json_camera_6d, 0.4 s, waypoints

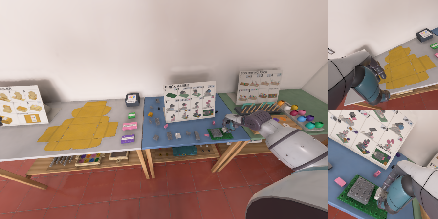R 443 136 803, 0 73 69, -7 -69 72, 13, tips 22 36 153, 23 81 155, 9 56 79. L -613 68 389, 0 72 70, 32 66 -68, 36, tips 21 -30 154, 30 -86 154, 5 -87 154. Base. Camera 711, 0 -73 -69
{"right": {"position": [0.443, 0.136, 0.803], "rotation": [-0.998, 0.047, -0.046, -0.066, -0.687, 0.724], "gripper": 0.013, "thumb": [0.022, 0.036, 0.153], "index": [0.023, 0.081, 0.155], "middle": [0.009, 0.056, 0.079]}, "left": {"position": [-0.613, 0.068, 0.389], "rotation": [0.946, -0.226, 0.234, 0.325, 0.657, -0.680], "gripper": 0.036, "thumb": [0.021, -0.030, 0.154], "index": [0.030, -0.086, 0.154], "middle": [0.005, -0.087, 0.154]}, "base": [0.000, 0.000, 0.000]}

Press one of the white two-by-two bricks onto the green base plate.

{"right": {"position": [0.437, 0.143, 0.808], "rotation": [-0.998, 0.046, -0.047, -0.066, -0.686, 0.725], "gripper": 0.000, "thumb": [0.024, 0.062, 0.144], "index": [0.027, 0.055, 0.146], "middle": [0.009, 0.056, 0.079]}, "left": {"position": [-0.613, 0.068, 0.389], "rotation": [0.946, -0.226, 0.234, 0.325, 0.657, -0.680], "gripper": 0.036, "thumb": [0.021, -0.030, 0.154], "index": [0.030, -0.087, 0.154], "middle": [0.005, -0.087, 0.154]}, "base": [0.000, 0.000, 0.000]}
